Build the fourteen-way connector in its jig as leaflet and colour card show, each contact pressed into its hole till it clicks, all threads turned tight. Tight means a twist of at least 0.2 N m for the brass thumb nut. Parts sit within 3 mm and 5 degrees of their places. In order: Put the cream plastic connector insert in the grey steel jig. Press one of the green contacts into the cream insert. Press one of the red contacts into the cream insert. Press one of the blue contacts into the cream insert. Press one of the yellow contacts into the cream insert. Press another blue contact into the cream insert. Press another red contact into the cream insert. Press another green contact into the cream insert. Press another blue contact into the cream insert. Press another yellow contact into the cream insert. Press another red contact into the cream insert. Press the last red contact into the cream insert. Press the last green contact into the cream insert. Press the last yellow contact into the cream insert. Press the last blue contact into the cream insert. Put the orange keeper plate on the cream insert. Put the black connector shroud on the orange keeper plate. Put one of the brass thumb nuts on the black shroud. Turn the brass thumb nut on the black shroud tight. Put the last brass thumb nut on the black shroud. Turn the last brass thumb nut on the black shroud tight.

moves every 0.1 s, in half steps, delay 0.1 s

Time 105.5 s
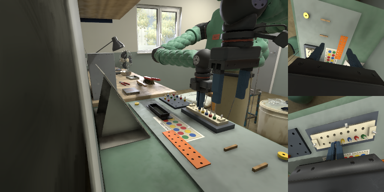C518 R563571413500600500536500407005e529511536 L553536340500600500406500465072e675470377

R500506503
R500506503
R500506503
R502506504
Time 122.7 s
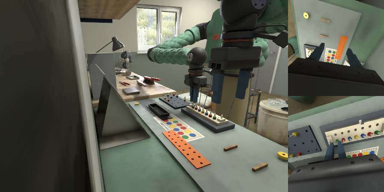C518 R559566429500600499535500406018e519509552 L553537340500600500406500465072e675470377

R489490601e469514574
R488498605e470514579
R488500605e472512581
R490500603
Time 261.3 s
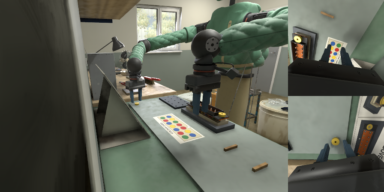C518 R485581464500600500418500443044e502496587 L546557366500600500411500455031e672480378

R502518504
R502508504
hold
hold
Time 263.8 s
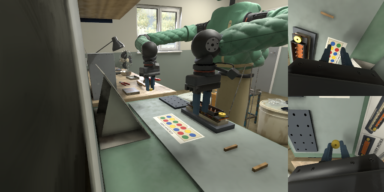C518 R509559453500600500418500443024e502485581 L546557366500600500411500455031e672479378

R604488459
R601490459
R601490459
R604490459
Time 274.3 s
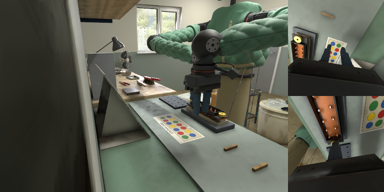C518 R559567432493598519406500465000e521490540 L546557366500600500411500455031e671480378

hold
hold
hold
R494504518
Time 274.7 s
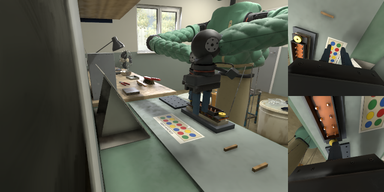C518 R558567432494598518406500465000e520491540 L546557367500600500411500455031e671479378

R496504529
R509504529
R523504519
R529504501
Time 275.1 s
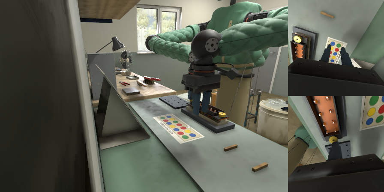C518 R559567435493598518406500465000e519490543 L546557367500600500411500455031e671479378

R523504485
R508504476
R489504477
R474504491
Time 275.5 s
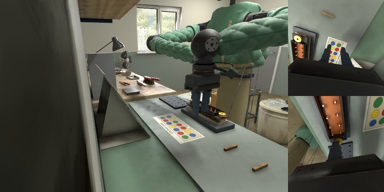C518 R562567433493598519406500465000e521491539 L546556367500600500411500455031e671480378

R470504508
R478504524
R494504533
R512504531
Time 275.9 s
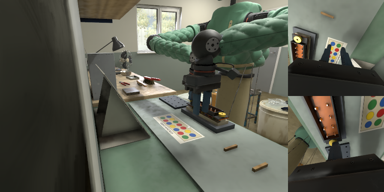C518 R557567433493598518406500465000e519490542 L546557366500600500411500455031e671480378

R526504519
R530504499
R524504483
R506504475
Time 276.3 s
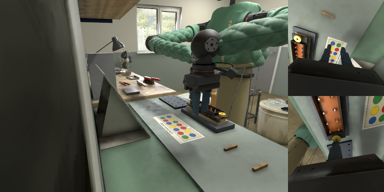C518 R561567435493598518406500465000e520491540 L546556367500600500411500455031e671479378

R488504476
R474504491
R470504508
R480504525
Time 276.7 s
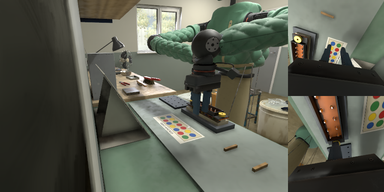C518 R559567431493598519406500465000e521491539 L546557366500600500411500455031e671480378

R493504534
R512504531
R526504522
R529504501
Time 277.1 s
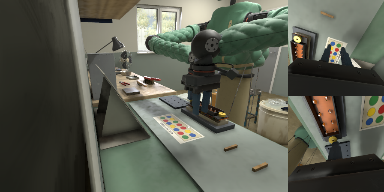C518 R559567435493598518406500465000e519490543 L546557367500600500411500455031e671479378

R523504485
R508504476
R489504477
R474504491
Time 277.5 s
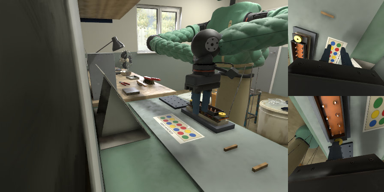C518 R562567432493598519406500465000e522491538 L546556367500600500411500455031e671480378

R470504508
R480504525
R493504534
R512504531
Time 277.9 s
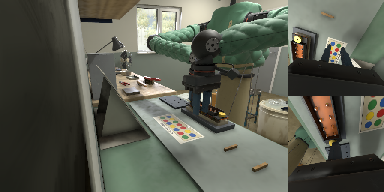C518 R557567433493598518406500465000e519490542 L546557366500600500411500455031e671480378

R528504520
R529504501
R523504485
R508504476
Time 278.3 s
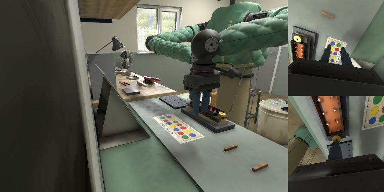C518 R561568435493598518406500465000e520491540 L546556367500600500411500455031e671479378

R489504477
R476504492
R470504508
R476504522
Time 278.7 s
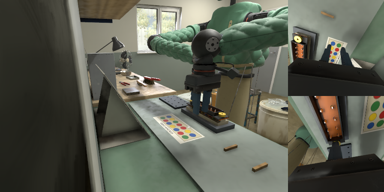C518 R560568431494598519406501465000e521491539 L546557366500600500411500455031e671480378

R490504535
R508504533
R524504522
R529504504
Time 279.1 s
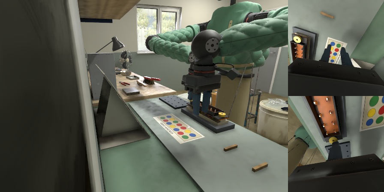C518 R559568435493598517406500465000e519490543 L546557366500600500411500455031e671479378

R525504486
R512504477
R494504474
R477504488
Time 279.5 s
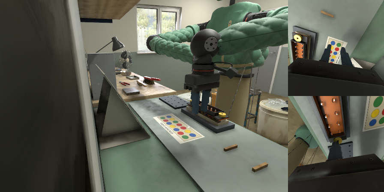C518 R562568433493598519406500465000e521491539 L546556367500600500411500455031e671479378

R469504502
R475504521
R488504533
R507504532
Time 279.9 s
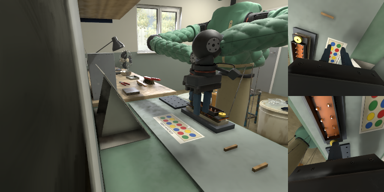C518 R558568432494598519407501464000e520491540 L546557366500600501411500455031e671480378

R522504521
R521504512
hold
hold
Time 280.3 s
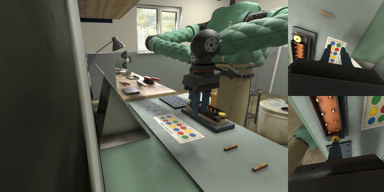C518 R560568435493598518406500465000e519490542 L545556367500600500411500455031e671479378

hold
R505502504500498500531
R506500502495492496500
R504496501490484493500
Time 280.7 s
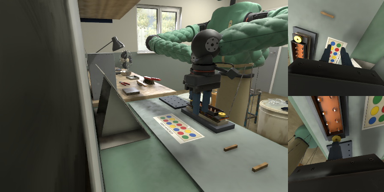C518 R560568435492598518407499464002e519490543 L546557367500600500411500455031e671479378

R500492497486478492500
R496490492483474490500
R499490492483474490500
R499492492486480492500
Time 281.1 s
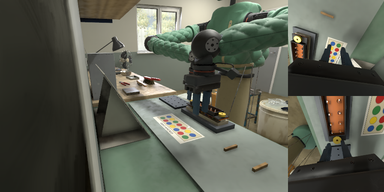C518 R560567434496600508413501450031e517491547 L546557366500600500411500455031e671479378

R499494494491486496500
hold
R502500501498498499500
R500504503
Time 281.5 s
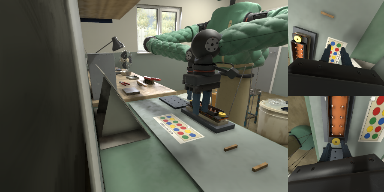C518 R560566432500600500419500441031e515493549 L546556367500600500411500455031e671479378

R500508503
R500510503
R500508503
R500508503
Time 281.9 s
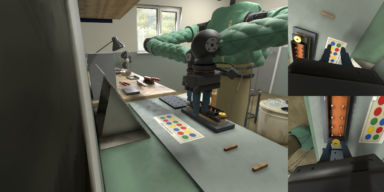C518 R560569432500600500419500441031e515494550 L546557367500600500411500455031e671479378

R502508504
hold
R500498503500500500469
hold
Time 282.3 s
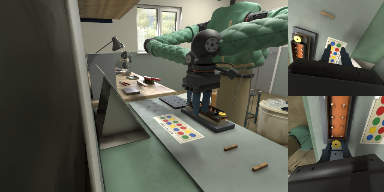C518 R560571432500600500419500441031e516495550 L546557367500600500411500455031e671479378

hold
hold
hold
hold
R502496504500510500500
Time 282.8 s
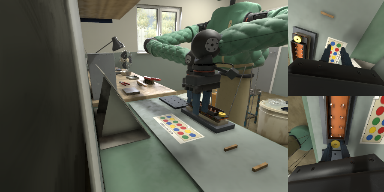C518 R559571432500600500419500441026e516495550 L546557367500600500411500455031e671479378

R502496504500520500500
R502496504500524500500
R502496504500524500500
R502496504500522500500
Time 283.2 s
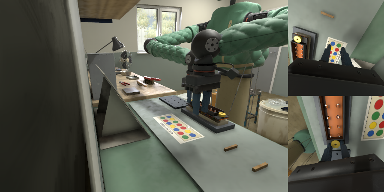C518 R560571432500600500411500455026e516496550 L546557367500600500411500455031e671479378

R502496504500522500500
R503496502500524500500
R503496502500524500500
R503496502498522499500
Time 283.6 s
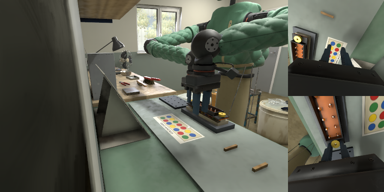C518 R560571432500600501404500471025e516497550 L546557367500600500411500455031e671479378

R502496504498524499500
R502496504500518500500
R502496504500512500500
R502496504500510500500
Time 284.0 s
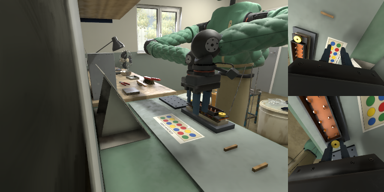C518 R560571432500600500402500483024e516497550 L546557367500600500411500455031e671479378

R502496504500510500500
R502496504500510500500
R500496503500498500500
hold
